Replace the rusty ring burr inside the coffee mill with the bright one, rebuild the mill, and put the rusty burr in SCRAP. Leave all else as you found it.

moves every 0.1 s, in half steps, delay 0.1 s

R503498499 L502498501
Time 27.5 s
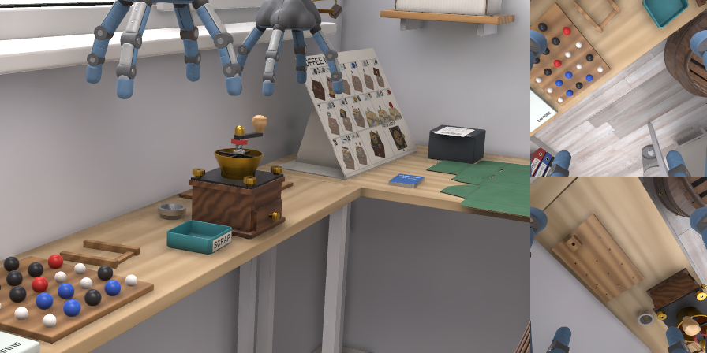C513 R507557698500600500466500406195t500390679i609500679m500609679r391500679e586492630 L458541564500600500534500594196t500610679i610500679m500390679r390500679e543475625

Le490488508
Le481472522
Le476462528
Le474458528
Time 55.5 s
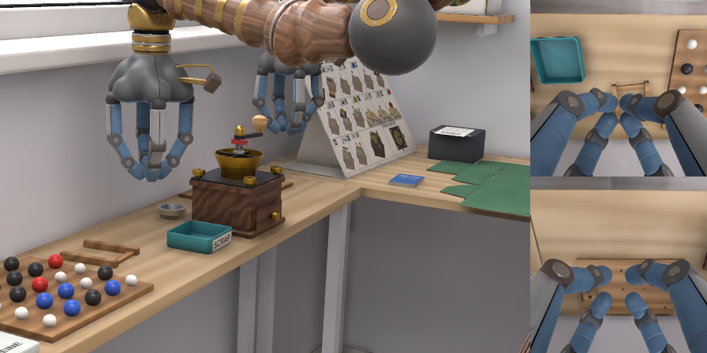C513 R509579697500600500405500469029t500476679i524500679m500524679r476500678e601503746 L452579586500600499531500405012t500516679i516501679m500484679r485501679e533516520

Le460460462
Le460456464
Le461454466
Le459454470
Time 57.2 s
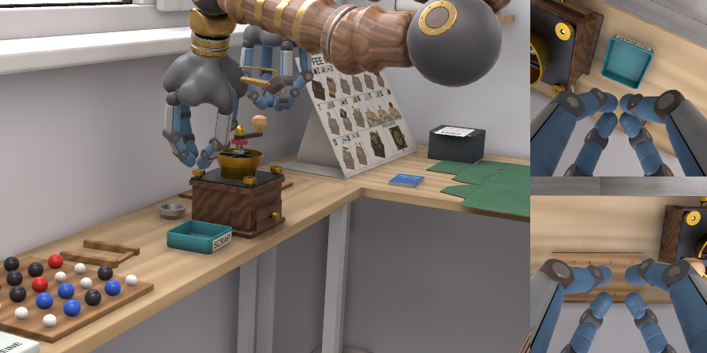C513 R499562673501600500405501469029t500476679i524500679m500524679r476500678e578502736 L473575604489594532566531431012t500516679i516501679m500484679r485501679e557521509

R466476412e428494451 L569490556531472495500e521478446
R465480409e430492448 L567492551532470493500e513470442
R465486409e432490442 L560494541531472490500e513472449
R467490414e438488443 L547494533528476491500e513474458
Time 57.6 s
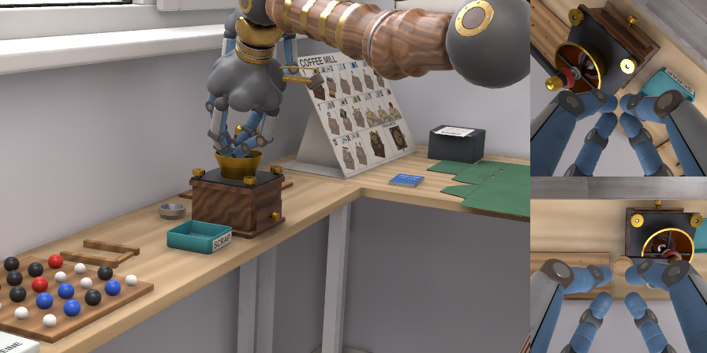C513 R490557650501600500405501469029t500476679i524500679m500524679r476500678e562500724 L488573619482584551582542460012t500516679i516501679m500484679r485501679e562516498

R473502430 L526496516518488495500e505484474
R481512450 L509500504508498497500e498494490
R491510476 Le495498497
hold
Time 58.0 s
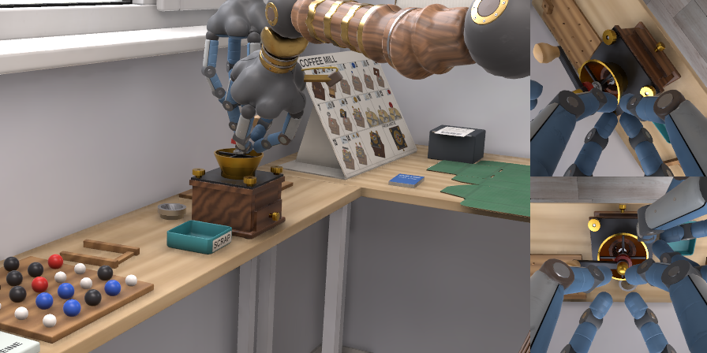C513 R486558638501600500405501469029t500476679i524500679m500524679r476500678e554499715 L491572621481580557585542469012t500516679i516501679m500484679r485501679e564514495

hold
hold
hold
R503500499
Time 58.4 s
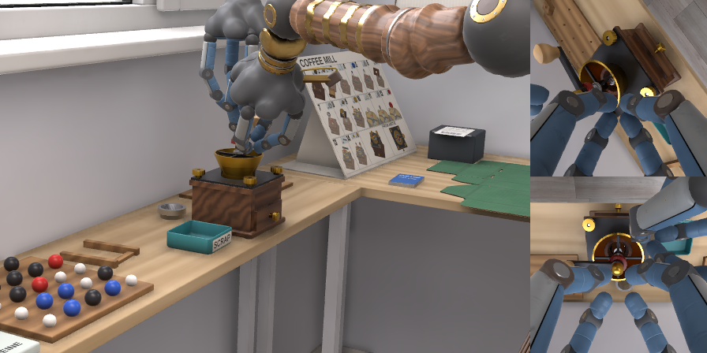C513 R486558638500600500405500469029t500476679i524500679m500524679r476500678e554499716 L491572621482580557585542468012t500516679i516501679m500484679r485501679e563514494

hold
R504500502
hold
hold
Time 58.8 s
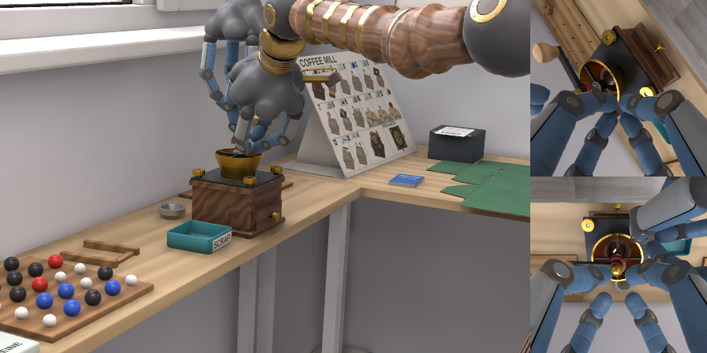C513 R486559638500600500405500469029t500476679i524500679m500524679r476500678e555499716 L491572621482580557585542468012t500516679i516501679m500484679r485501679e563514494

hold
R503518503502498501500 L504516502t500494500i495499500m500505500r505499500e483492494
R503538503 L504532502499498502500e466482487
R501538503 L502538501t500494500i494500500m500505500r505500500e462480487
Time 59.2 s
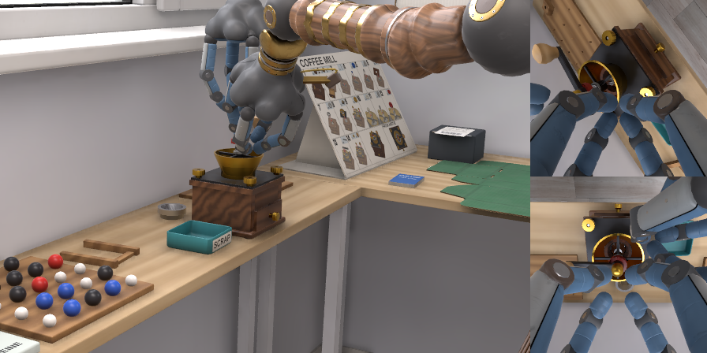C513 R486562638500600501405500468029t500476679i524500679m500524679r476500678e555500715 L491575621481580557585542468008t500513679i514500679m500486679r486500679e560512493

R501528503 L502538501t500494499i494500499m500506499r506500499e461480489
R504524502 L504536502i493500499m500507499r507500499e459478492
R504522502 L503532499t500495497i493500496m500506496r507500496e461480493
R504514502 L503516499t500493496i491501495m500509495r509501495e475488497
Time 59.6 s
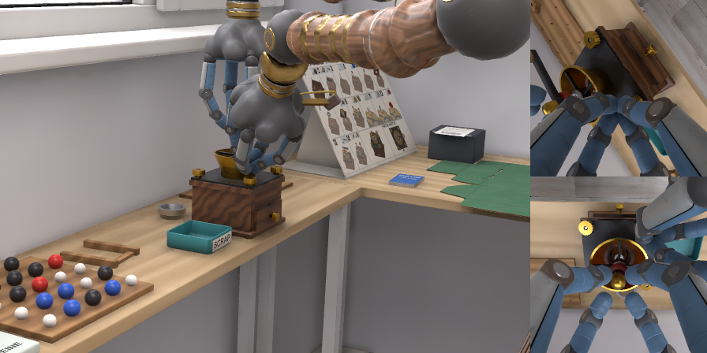C513 R485569638500600501405500468029t500476679i524500679m500524679r476500678e557502714 L491584621481580557585543469002t500510680i512499681m500488681r489499681e552507490

L503510499t500490495i485501492m500515492r514502492
Lt500482490i472502483m500528483r527502483
Lt500475483i463502472m500538472r537502473
Lt500479487i468502478m500532478r531503479
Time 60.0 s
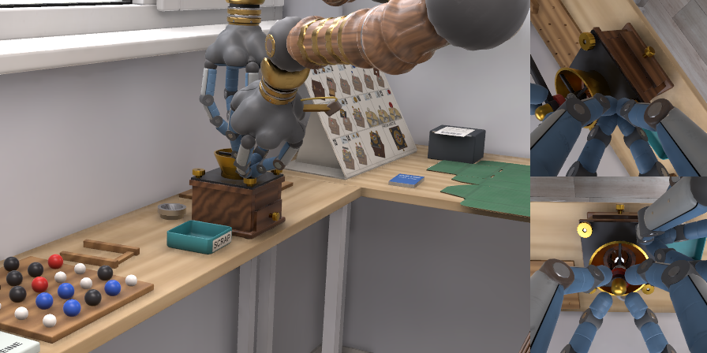C513 R486570638500600501405500468029t500476679i524500679m500524679r476500678e557502714 L492584621481579557585543469000t500507679i511498680m501489680r490498680e551507490

Lt500480487i469502478
R501496503 L500506500t500482488i471502480m499529480r528503481
Lt500486491i477502485m499524485r523502486
Lt500490494i482502489m499518489r517502490
Lt500494497i489502494m499512494r511502495
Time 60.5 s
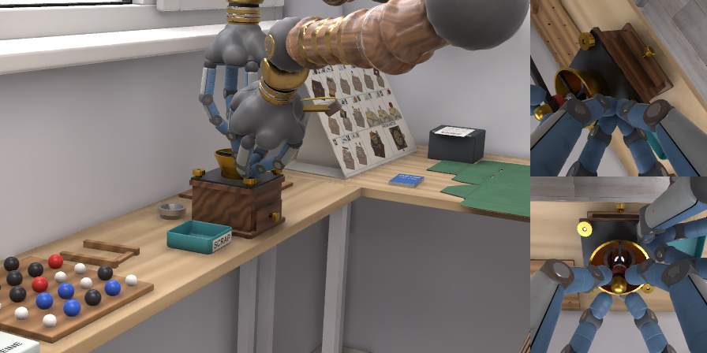C513 R485570639500600501405500468029t500476679i524500679m500524679r476500678e557502714 L491584621481579558585543469000t500507679i512498681m501488681r490498680e551507490

Lm499511494r510502495
hold
Rt500505500i496500500m500495500r504500500
hold
Rt500505500i495500500m500495500r505500500
Rt500505500i495500500m500495500r505500500
Rt500505500i495500500m500495500r505500500
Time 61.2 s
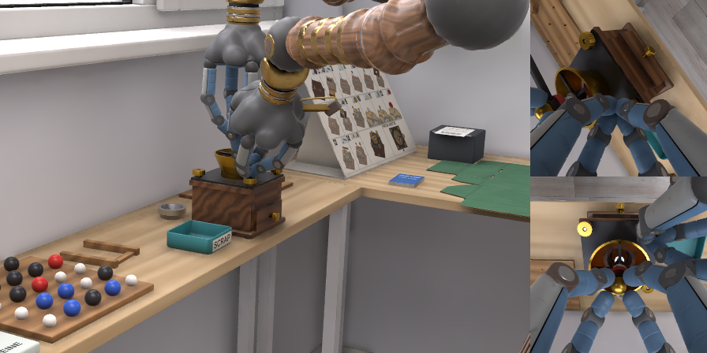C513 R485570639500600501405500468018t500482679i519500679m500519679r481500679e557502714 L491584621481579558585543469000t500507679i512498681m501488681r490497680e551507490

Rt500505500i495500500m500495500r505500500
Rt500500499i499500500m500499500r505500500
Rt500503498i498500498m500497498r502500499
Rt500513492i482500489m500481489r516500490
